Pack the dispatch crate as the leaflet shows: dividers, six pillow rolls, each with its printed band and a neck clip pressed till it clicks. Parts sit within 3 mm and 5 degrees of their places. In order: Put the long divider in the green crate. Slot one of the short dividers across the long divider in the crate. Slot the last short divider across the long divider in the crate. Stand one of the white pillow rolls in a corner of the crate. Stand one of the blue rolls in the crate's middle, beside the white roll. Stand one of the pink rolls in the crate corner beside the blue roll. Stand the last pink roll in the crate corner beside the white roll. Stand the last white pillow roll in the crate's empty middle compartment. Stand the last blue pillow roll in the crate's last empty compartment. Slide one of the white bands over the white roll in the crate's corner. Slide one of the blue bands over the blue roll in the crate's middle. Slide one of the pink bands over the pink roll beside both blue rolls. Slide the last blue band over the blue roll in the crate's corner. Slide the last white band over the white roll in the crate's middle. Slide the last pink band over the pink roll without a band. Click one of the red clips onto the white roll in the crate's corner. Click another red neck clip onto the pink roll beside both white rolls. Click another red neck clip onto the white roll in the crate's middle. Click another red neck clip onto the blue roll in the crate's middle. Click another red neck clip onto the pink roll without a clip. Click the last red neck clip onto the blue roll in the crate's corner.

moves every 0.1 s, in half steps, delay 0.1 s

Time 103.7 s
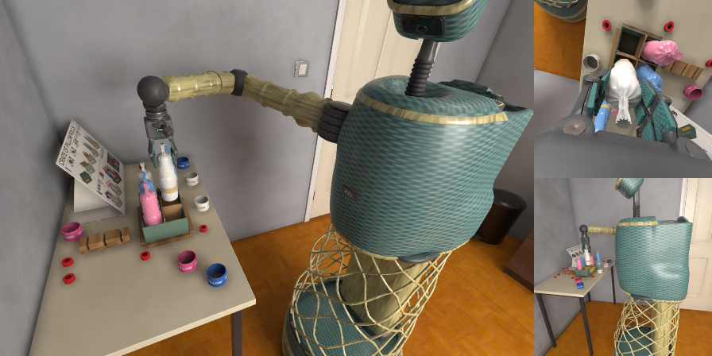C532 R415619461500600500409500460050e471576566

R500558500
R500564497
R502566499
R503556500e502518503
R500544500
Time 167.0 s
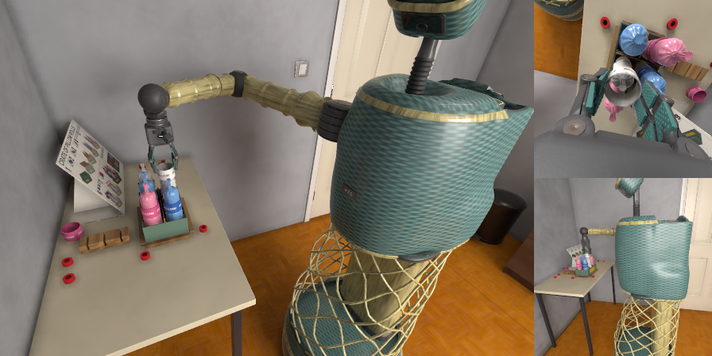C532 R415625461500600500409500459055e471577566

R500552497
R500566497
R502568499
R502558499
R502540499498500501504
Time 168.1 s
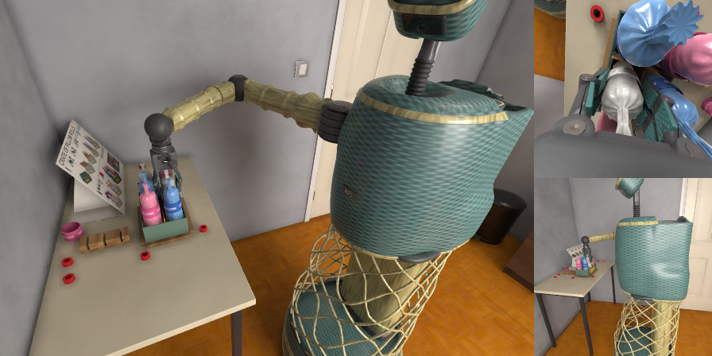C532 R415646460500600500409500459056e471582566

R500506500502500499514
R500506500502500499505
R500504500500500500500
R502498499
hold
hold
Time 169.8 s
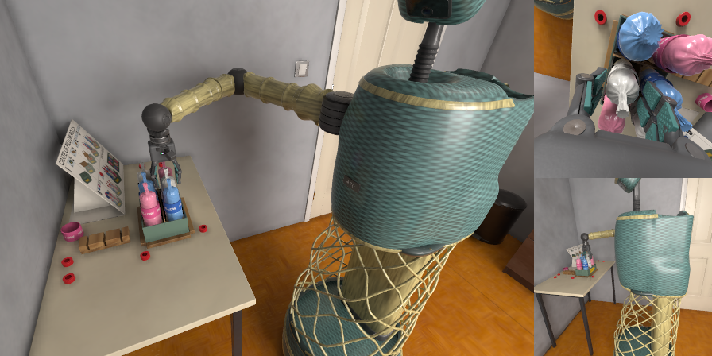C532 R415638461500600500409500459061e471574566

R502466499e500466500
R502466499e500466500
R500466497e500466500
R502468499e500468500
R502468499e500468500
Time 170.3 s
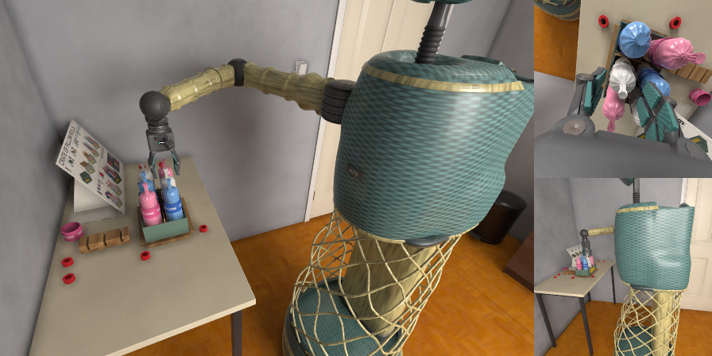C532 R415628461500600500409500459061e471564566

R500466500e500468500
R500468500e500468500
R502478499e500470500
Re499482498
hold
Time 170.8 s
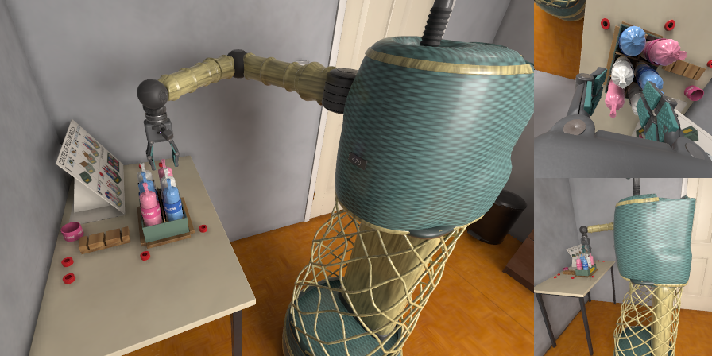C532 R415620461500600500409500459061e471555566

hold
hold
hold
R495480496500492500500
R487468493501484502500
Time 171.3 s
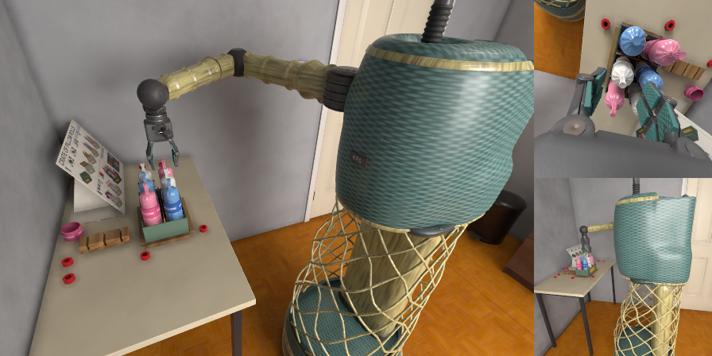C532 R415620461500600500409500459061e471555566

R480474487501480502500
R475486487500476500500
R464492482500470500500
R455494477500466500509
R451494472500464500500
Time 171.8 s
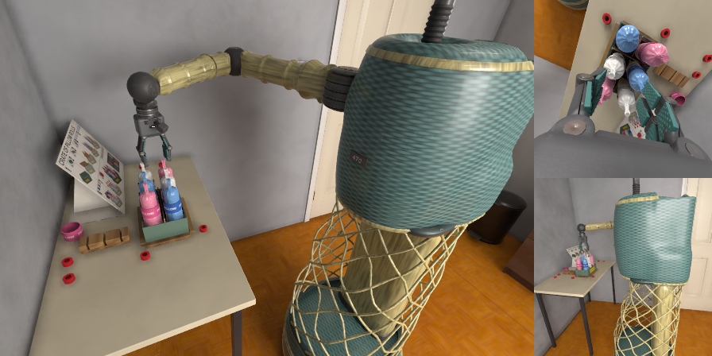C532 R408615458500600500419500441061e467553562

R449496473501462502500
R453500475501462502500e470504465
R455502474498464501500e472508466
R455504474498464501500
R457506473500464503500
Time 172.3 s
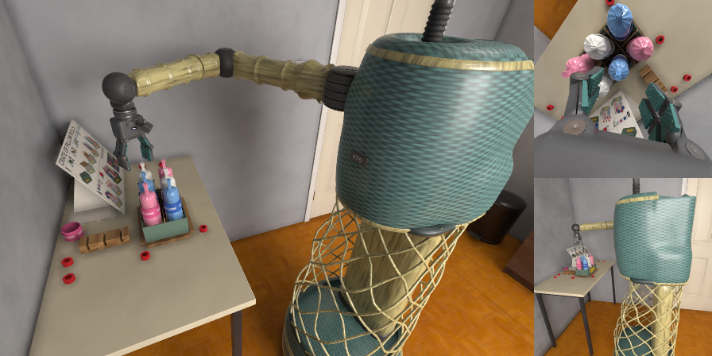C532 R395614451501600500445500416070e459553552

R457508473501464502500
R457510473501464502500
R457512473500464503500
R457512473500464503500
R458512474501464502500
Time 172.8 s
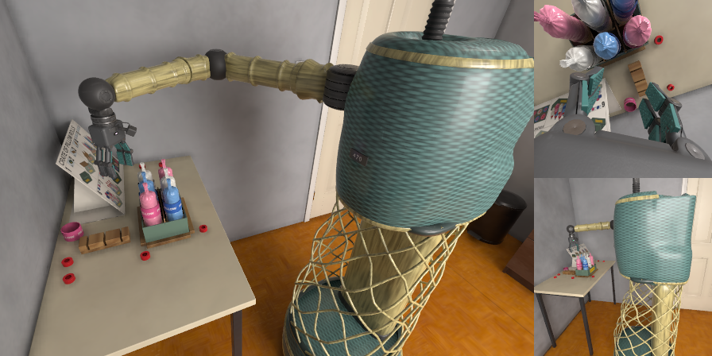C532 R382617443500600500478500403070e451554541

R458514474501464502500
R456514476498464501500e481512462
R455518477498466501500
R440530471501474502500
R422540464501480502500
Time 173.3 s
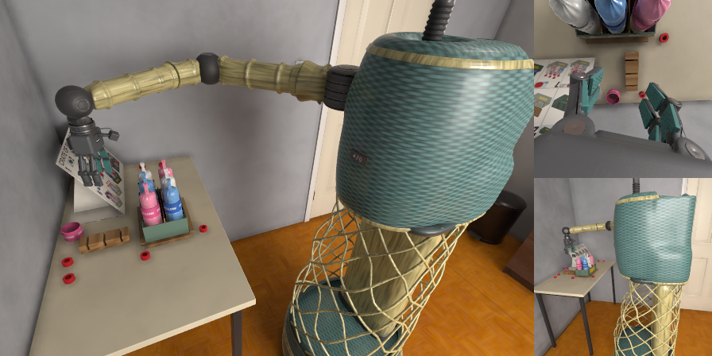C532 R369622436501600500512499401070e445556529

R420554461500484503500
R423564466500484503500
R432574474500486503500e479542420
R443582481500490503500
R455588494
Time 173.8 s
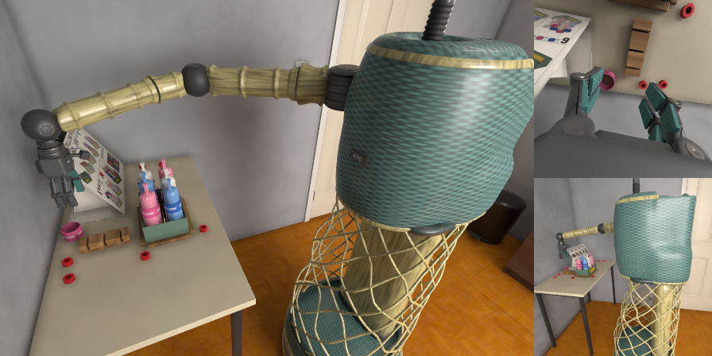C532 R348637427501600500529499404070e438563505

R462586504
R471578512
R478570517
R485550514
R493530510
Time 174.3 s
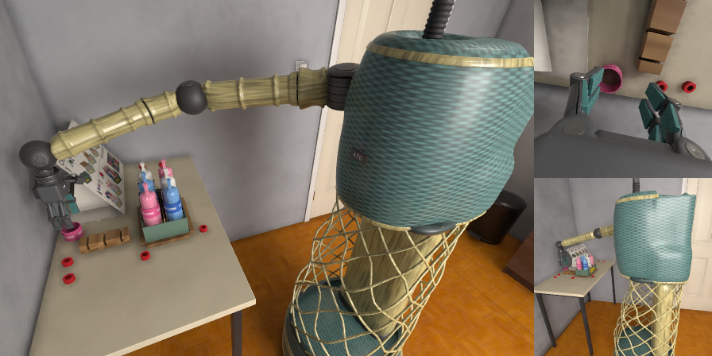C532 R338660428501600500531499405070e436574492

R498510507
R501502504501500502500
hold
hold
hold
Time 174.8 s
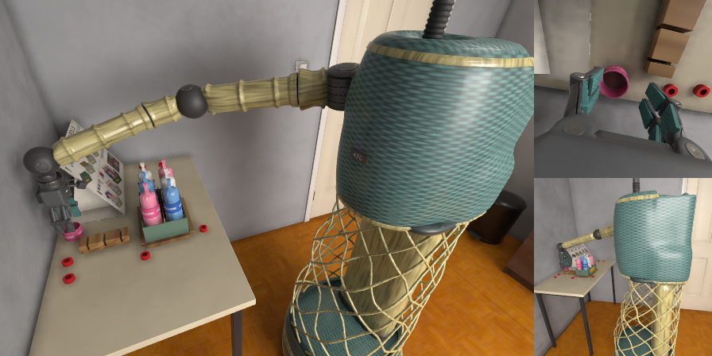C532 R337664430500600500531500405070e437576491

R493506510
R486516521
R486528518
R490532510500500500495
R496526505
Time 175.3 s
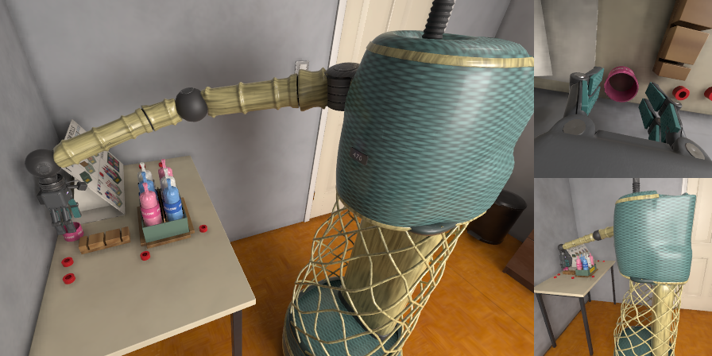C532 R335669434500600500531500405070e437578489

R500516500
R502508499
hold
hold
R502498499500500500485
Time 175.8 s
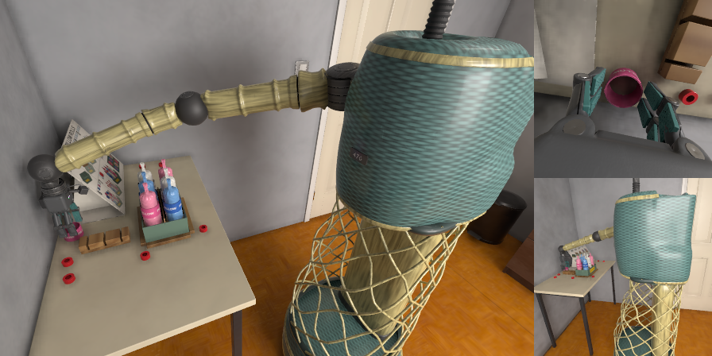C532 R334672434500600500531500405065e437580486

hold
hold
hold
hold
R500498500500500500492
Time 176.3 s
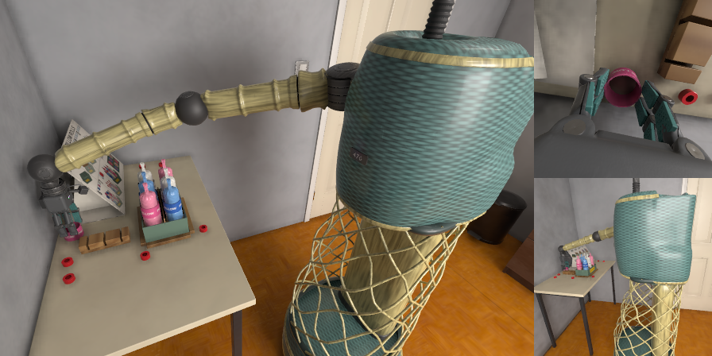C532 R334672434500600500531500405056e437580486

hold
hold
R506472498
R511442494
R519418485
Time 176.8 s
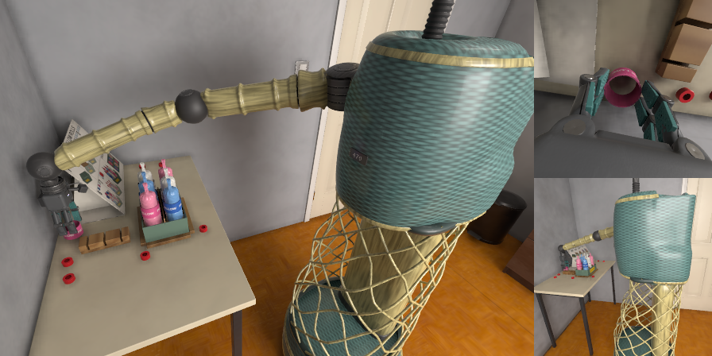C532 R335668434500600500531500405055e437579488

R529406475500500500500
R536400475
R539398482
R542398496
R548400506e515460562
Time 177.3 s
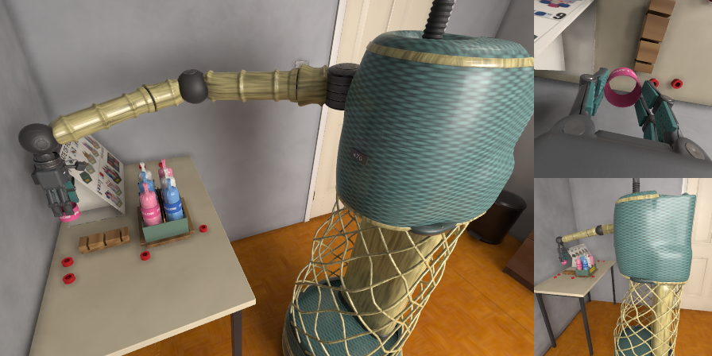C532 R343643429499600500531501405055e437565501

R556406520
R563414533
R570424539
R575436546
R579448553500498497500
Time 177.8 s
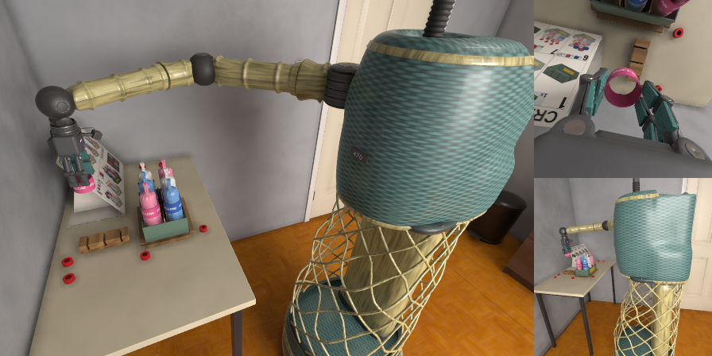C532 R360620437499600500531500405055e442554521

R583458562500496497500e545494592
R584470570500492497500
R580476572500492497500
R582482571500494497500
R584490570
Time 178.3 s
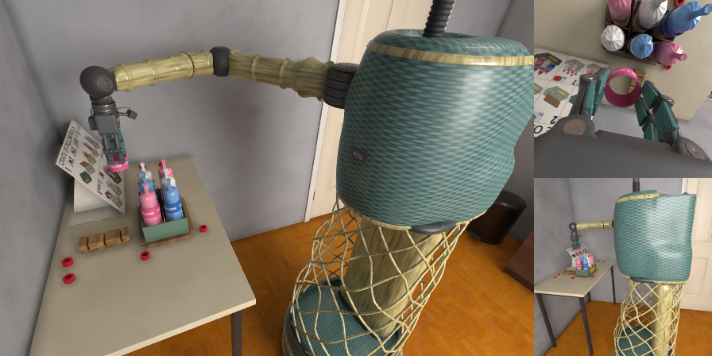C532 R382611455499600500536500407055e455551547

R586500570
R585506568
R576510560e564512567
R566514550
R547512535
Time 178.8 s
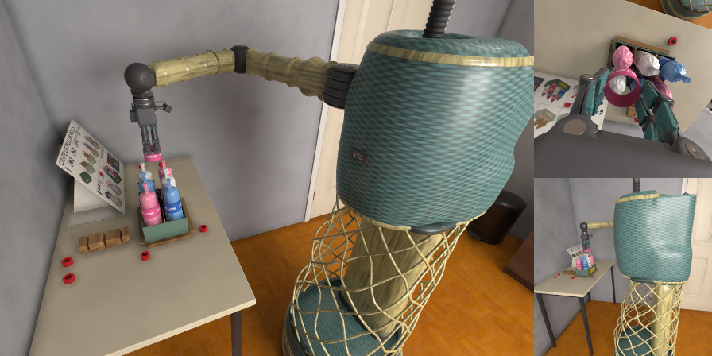C532 R404612473499600500537500407055e474552569

R529508521
R513504510
hold
hold
hold
hold
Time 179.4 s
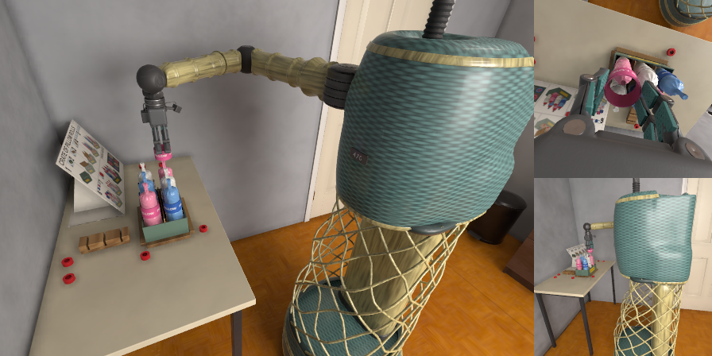C532 R409613478500600500537500407055e480553574

R499524496
R497550492
R497556492
R498550497
R502542499
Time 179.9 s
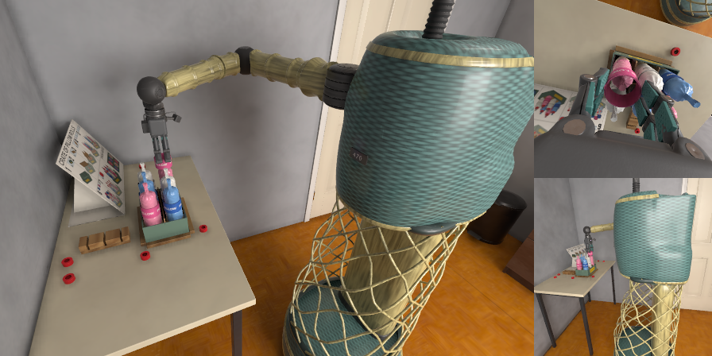C532 R408623477500600500537500407055e479554573

R503540500
R500552500
R500566500
R500568500
R502558499
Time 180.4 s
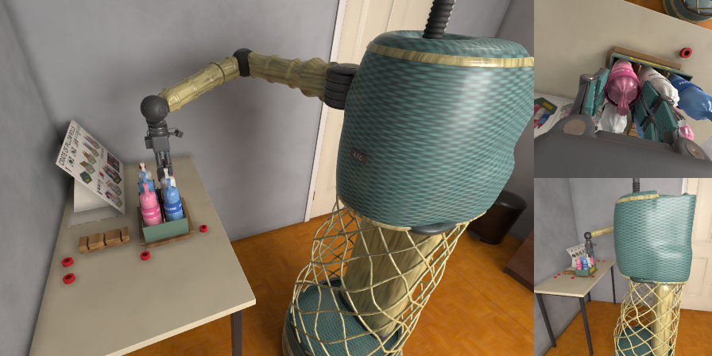C532 R408639477500600500537500407056e477556572

R503542498
R502524499
R500510500
hold
hold
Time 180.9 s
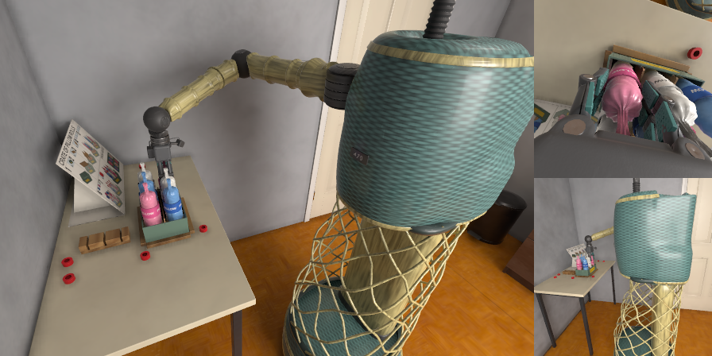C532 R409646477500600500537500407056e476557571

R500506500500502500514
R502506499500502500504
hold
R500500500
hold
hold
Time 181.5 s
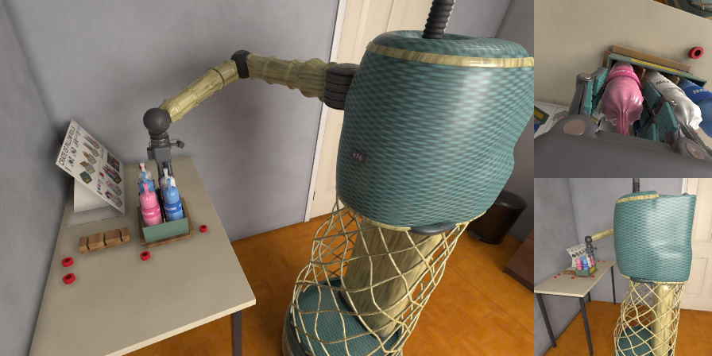C532 R408648477500600500536500407061e476557571

hold
hold
R502470499
R502438499
R502414499e513490510
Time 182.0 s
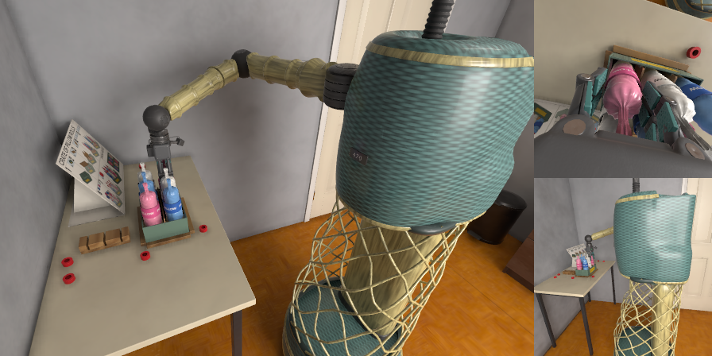C532 R408643477500600500536500407061e476557571

R503402498e513492510
R504398499
R510408497
R531442491
R553480484502498499477
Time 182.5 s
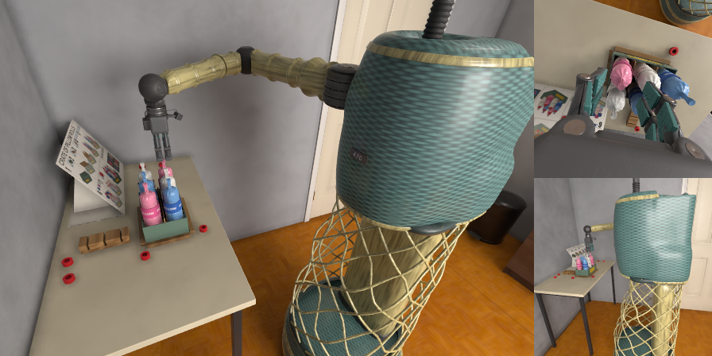C532 R410618477499600499536500407061e480553574

R569520478
R574552468500498500500
R572568460500498500500
R568570453
R563570447499496498500
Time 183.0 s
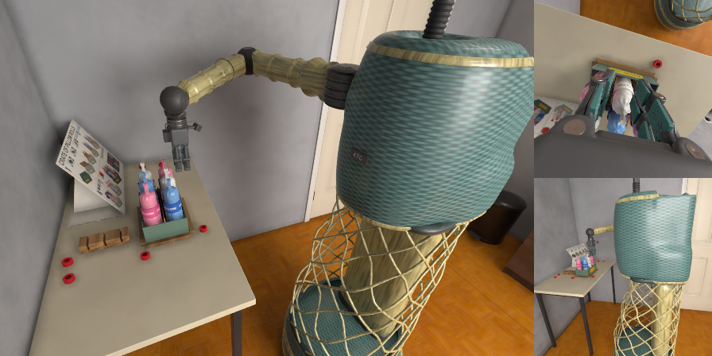C532 R429629469499600500538501407038e482554576

R557570443499494498500
R551574438e458522462
R541574436e454530457
R534580439
R524584446
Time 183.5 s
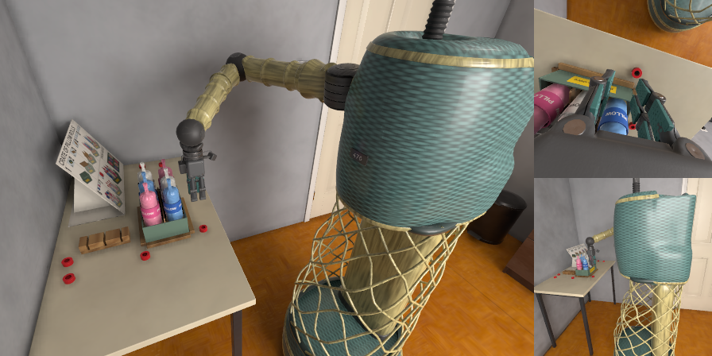C532 R443649453500600500540500408038e472560566

R517582459
R509574473
R505554486
R502530493
R502514499
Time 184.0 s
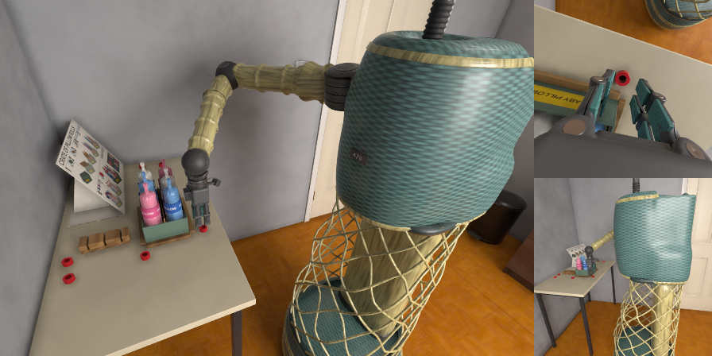C532 R446669445500600500540500408038e462567555

hold
hold
R499498498500498500500
R500498500
hold
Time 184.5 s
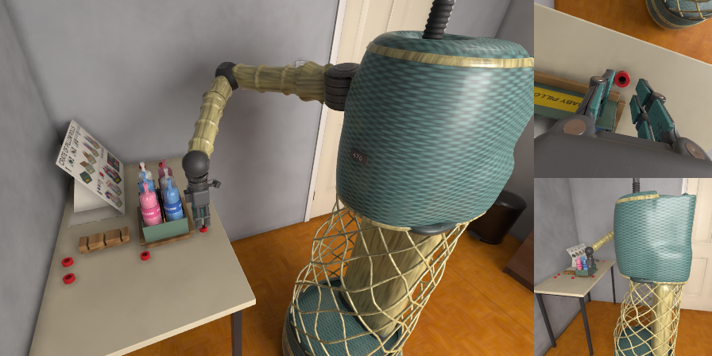C532 R446670444500600500541500409038e462567555

hold
hold
R502524503
R502546506e500520497
R501544504
R501532502
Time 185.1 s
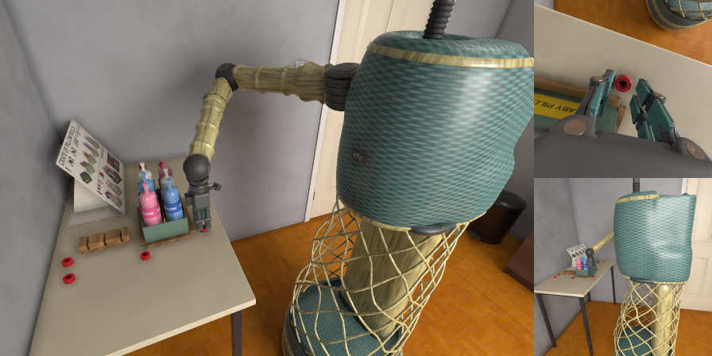C532 R447675445500600500541500409038e462569554

R502516499
hold
hold
R501498502500500500480
hold
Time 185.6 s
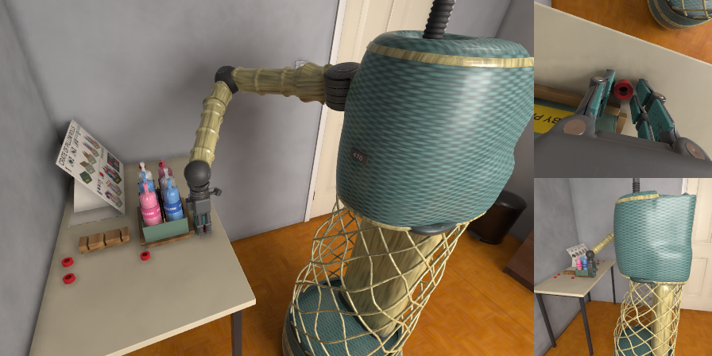C532 R447679446500600500541500409038e461571553

hold
hold
hold
hold
R502472499500500500490
R502442499
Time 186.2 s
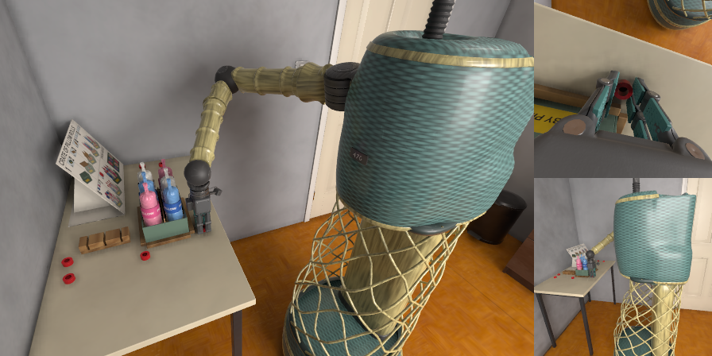C532 R447678446500600500541500409025e462571554

R500416500
R502400499e515472523
R502394499e515472519
R500394500e512470516
R494394502502504499500e512472516
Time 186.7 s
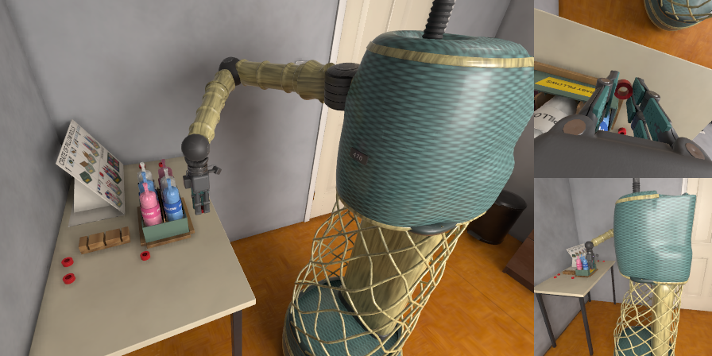C532 R447653446500600500541500409025e465563559

R488396504502510499500
R476406511500522500500
R463420518500532500500
R456438521502534499500
R453454521502536499500
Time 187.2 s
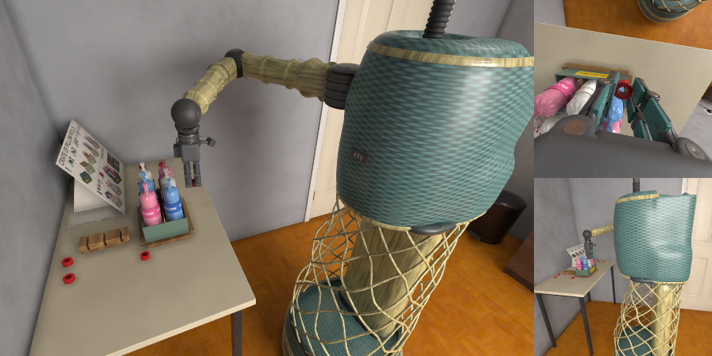C532 R440628449500600500523500403025e469556564

R453464521500538500500
R456468521500536500500
R456474521500536500500
R455478520501536502500
R455482520500536500500
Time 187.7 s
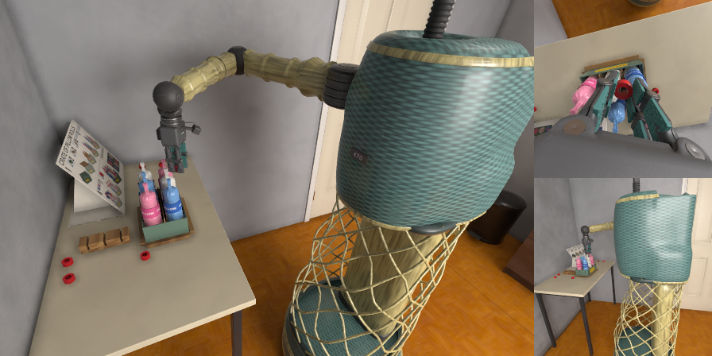C532 R427619455500600500488500401025e471553566

R456484521500536500500
R456486521501536502500e500502503
R456486521501536502500e500504500
R456488521500536500500
R456488521500536500500
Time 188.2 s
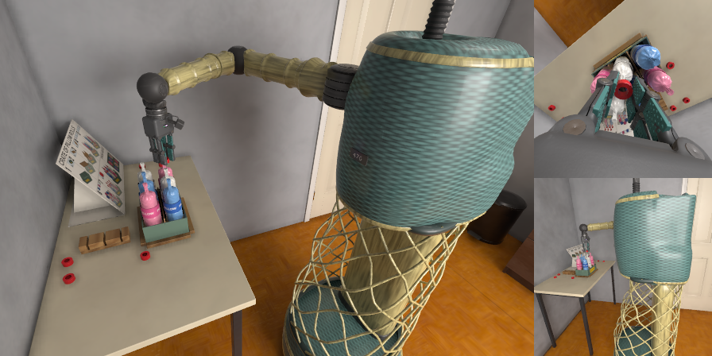C532 R414615461500600500454500411025e471553566

R456488521500536500500
R456490521501536502500
R455490520501536502500
R456492518500536500500
R457494520500536500500
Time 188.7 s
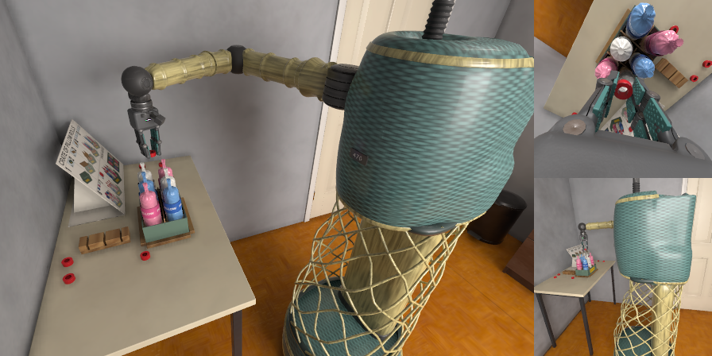C532 R402612467500600500426500432025e470552565

R456498521501536502500
R459502519501532502500
R467506516500526503500
R480510510498518501500
R489512506500510500500
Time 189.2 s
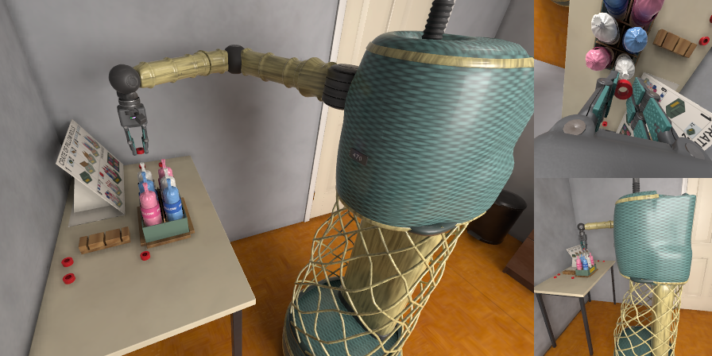C532 R391613472500600500410500457025e468551563

R496508501
R500502497501502502500
hold
R502498499500500500500
hold
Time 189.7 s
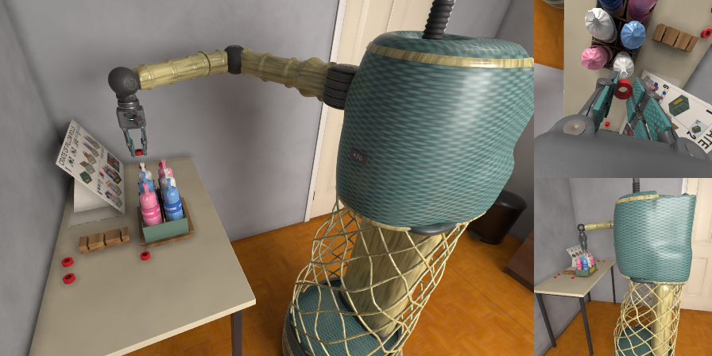C532 R390615472500600500408500460025e468552563

R502500499
hold
hold
hold
R509514488
R514528479e495512496
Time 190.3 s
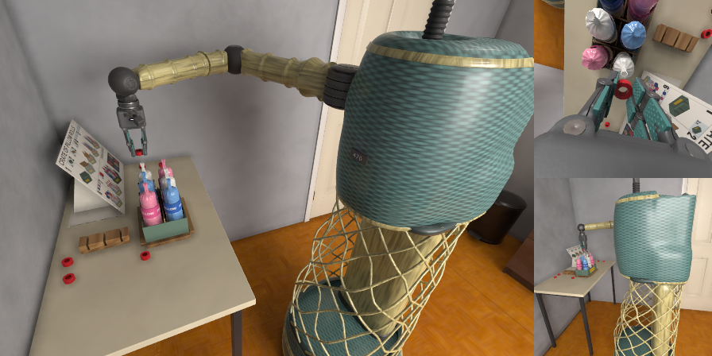C532 R390615472500600500408500460025e468552563

R511532481e495512496
R506530491e499508496
R502530499e498506497
R500530500e500506500
R502526499e499506498
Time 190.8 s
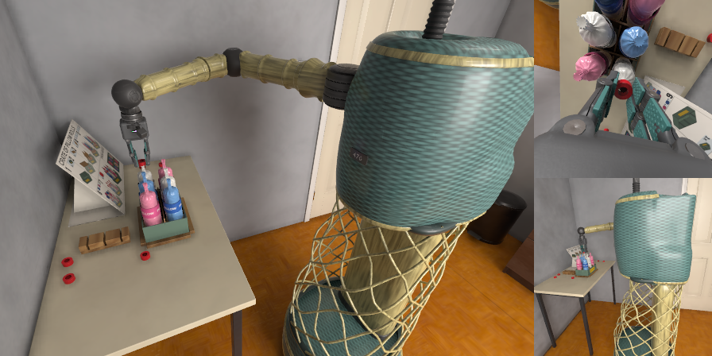C532 R392624470500600500408500460025e467554562

R502524499e499506498
R502528499e499506498
R502532499e498508497
R502522499e499506498
Re500502500
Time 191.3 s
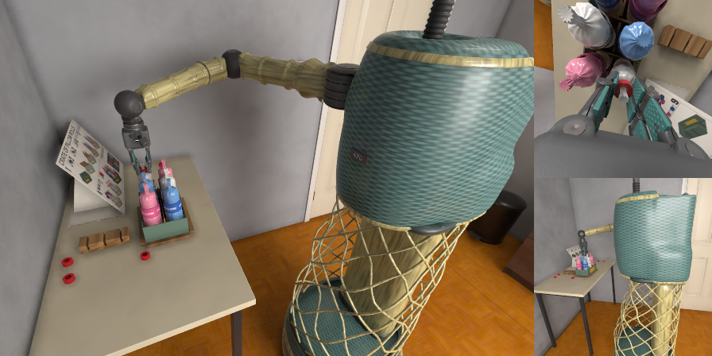C532 R392632469500600500408500460025e466556561

hold
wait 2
R502504499
R502500499500500500515
hold
hold
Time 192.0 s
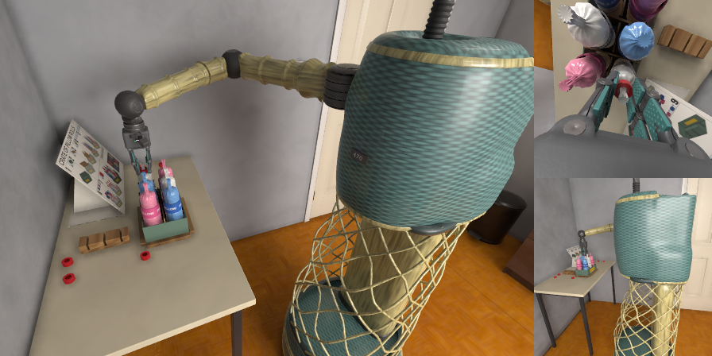C532 R392632469499600500408499460025e467556561

hold
hold
hold
hold
R500470500
R501440502
